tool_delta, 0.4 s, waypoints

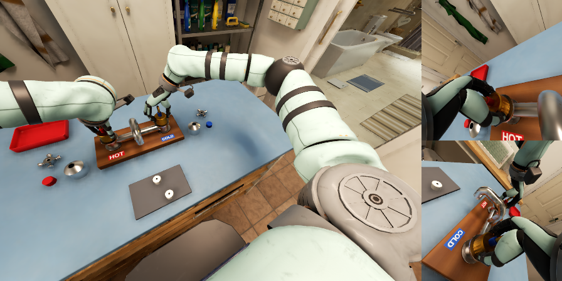R -154 375 384, 1 100 1, -92 1 -39, 35, tips 13 16 105, 20 64 105, 5 63 105. L -312 377 294, 1 100 0, 93 -1 -38, 35, tips 13 -15 104, 20 -63 105, 6 -63 105. Base. Camera 466, 7 79 60, 100 -8 0

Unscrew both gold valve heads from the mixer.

R500500499498500429485t500512498i499491499m500494499 L500501499501499428485t502485497i499509498m500509497 B500500500
